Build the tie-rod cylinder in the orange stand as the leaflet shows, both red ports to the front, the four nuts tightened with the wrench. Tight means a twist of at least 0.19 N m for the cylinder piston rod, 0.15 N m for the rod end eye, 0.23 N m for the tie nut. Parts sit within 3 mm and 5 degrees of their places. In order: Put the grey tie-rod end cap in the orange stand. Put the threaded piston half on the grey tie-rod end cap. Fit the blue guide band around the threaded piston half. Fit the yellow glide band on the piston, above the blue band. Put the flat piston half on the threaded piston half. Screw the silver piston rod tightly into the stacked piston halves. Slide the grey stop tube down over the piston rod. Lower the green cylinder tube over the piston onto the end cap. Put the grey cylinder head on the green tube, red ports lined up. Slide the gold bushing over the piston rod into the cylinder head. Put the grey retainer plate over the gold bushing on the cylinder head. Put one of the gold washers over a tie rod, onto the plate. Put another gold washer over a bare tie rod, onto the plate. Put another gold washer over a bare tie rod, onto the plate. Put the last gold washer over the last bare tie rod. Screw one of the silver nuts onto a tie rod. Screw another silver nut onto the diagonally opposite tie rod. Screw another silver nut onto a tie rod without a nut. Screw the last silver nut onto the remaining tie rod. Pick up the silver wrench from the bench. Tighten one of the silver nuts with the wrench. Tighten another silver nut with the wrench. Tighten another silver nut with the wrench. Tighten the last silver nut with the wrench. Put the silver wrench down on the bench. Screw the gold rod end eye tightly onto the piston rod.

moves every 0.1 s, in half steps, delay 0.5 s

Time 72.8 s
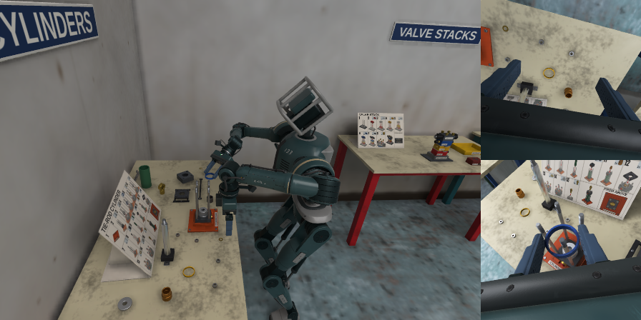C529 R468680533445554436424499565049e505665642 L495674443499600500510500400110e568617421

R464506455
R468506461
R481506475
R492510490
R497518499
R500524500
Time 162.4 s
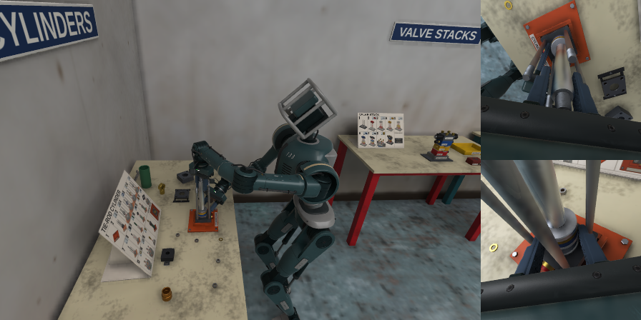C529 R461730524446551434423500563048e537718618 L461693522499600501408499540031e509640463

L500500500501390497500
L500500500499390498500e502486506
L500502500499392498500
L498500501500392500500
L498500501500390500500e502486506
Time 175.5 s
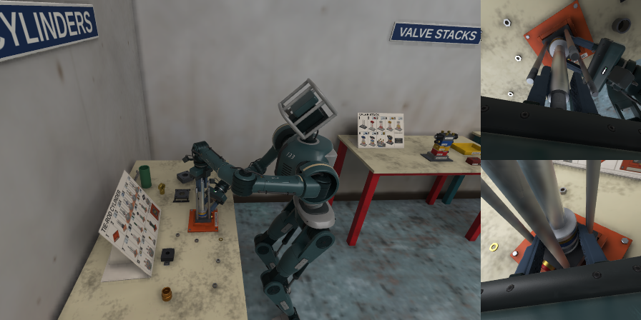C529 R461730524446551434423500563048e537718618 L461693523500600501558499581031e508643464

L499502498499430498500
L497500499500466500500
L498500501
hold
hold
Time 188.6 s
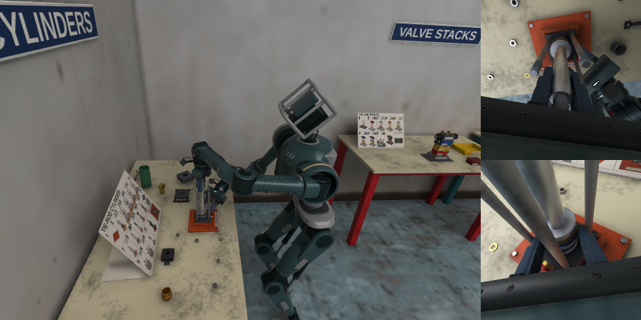C529 R461730524445552434423500564048e537718618 L461694522500600500529500596025e508643464

L497502499500408500500e503490497
L499500498500390500500
L499500498499386498500
L499500498501386497500
L499502498499386498500e502490499
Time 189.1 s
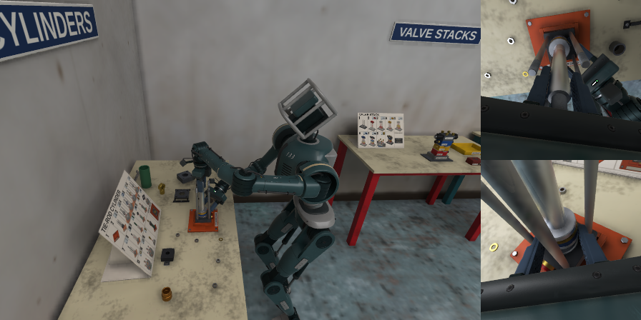C529 R461730524446552434423500564048e537718618 L461694523500600501514499599031e508643464

L499502498499386498500
L498500501500386500500
L499500498500384500500e500492500
L499500498499384498500
L499502498499386498500e503488501
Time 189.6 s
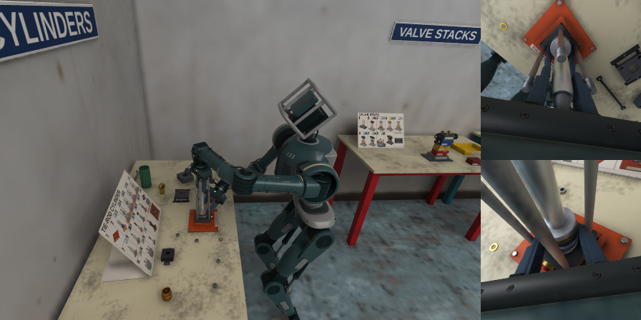C529 R461730524446552434423501564048e537718618 L461694522500600502427499568031e508642463

L500502500499386498500
L500500500500386500500
L501500497500386500500e503486501
L500500500499386498500
L498500501499384498500
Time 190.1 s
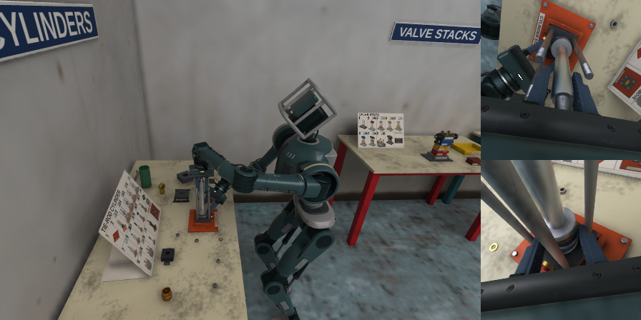C529 R461730524446552434423501564048e537718618 L461694522499600501410500456031e509639463

L499502498500384500500e502488504
L500502500500386500500
L498500501502386499500e502488504
L498500501502386499500
L498502501499386498500e503486507
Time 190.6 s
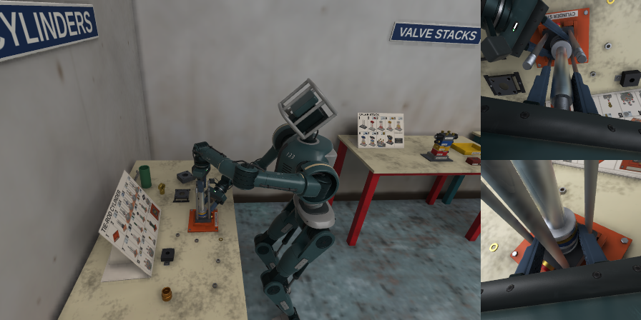C529 R461730524446552434423501564048e537718618 L461694522499600500497500400031e509636464

L498502501499386498500
L498500501500386500500
L497500499500394500500e504484505
L497500499500434500500
L500500500500476500500
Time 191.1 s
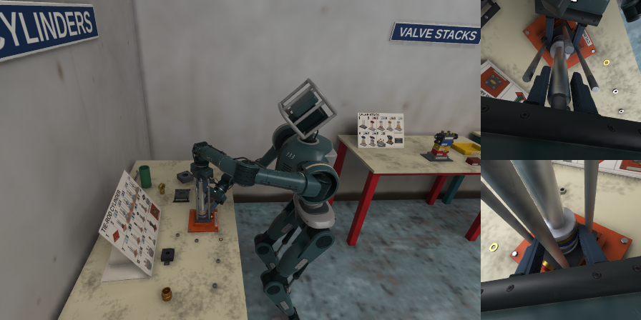C529 R461730524446552434423500564048e537718618 L461694523500600500587500451031e510633466

L500502500
hold
L500502500499502498469
hold
L500502500
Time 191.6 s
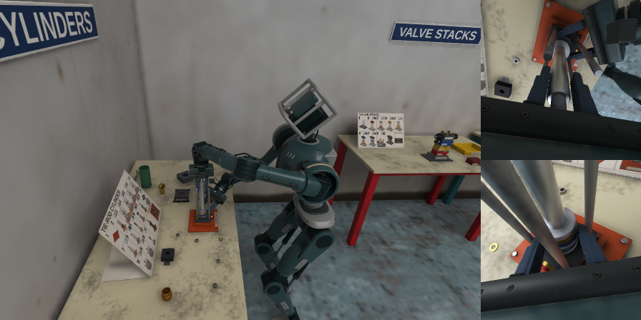C529 R461730524446552434423500564048e537718618 L461694523500600500597500522031e510630467

hold
L503502501501508497500
L503502501501548497500
L504502500501592497500
L504502500502614499500e497512493
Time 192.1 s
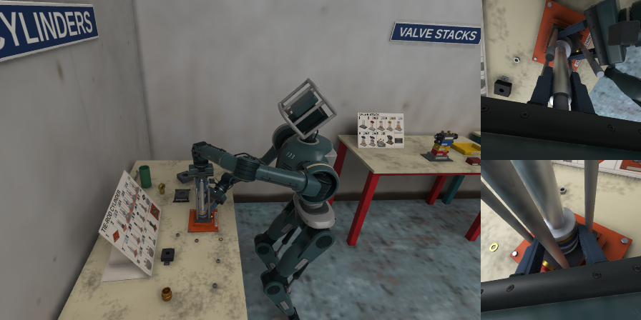C529 R461730524446552434423501563048e537718618 L461694523499600500598501522025e510630467

L504502500502618499500
L503502501501618497500
L502502499501618497500e498514494
L501502497502616499500
L502502499502616499500
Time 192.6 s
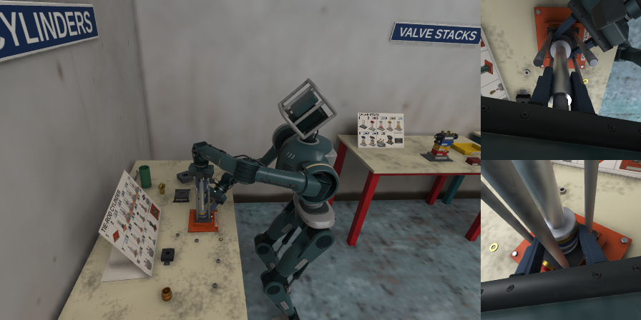C529 R461730524446552434423500564048e537718618 L461694522499600500594501467025e510632466

L500504500500616500500e498510496
L500504500500616500500
L500504500502616499500
L500504500502618499500e498512496
L498504501502618499500
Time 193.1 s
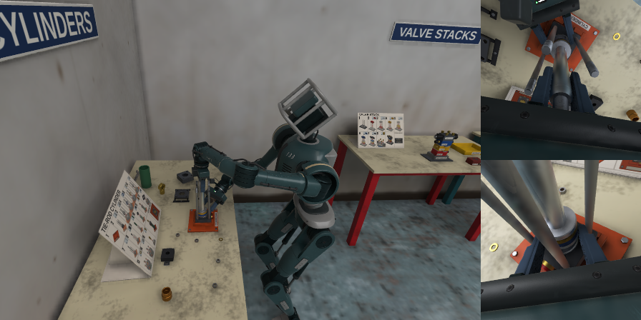C529 R461730524446552434423501564048e537718618 L461694522498600500514500401025e509636464

L499504503502616499500
L501504502502616499500e497510499
L501504502502616499500
L501504502502616499500
L501504502502616499500e499508498
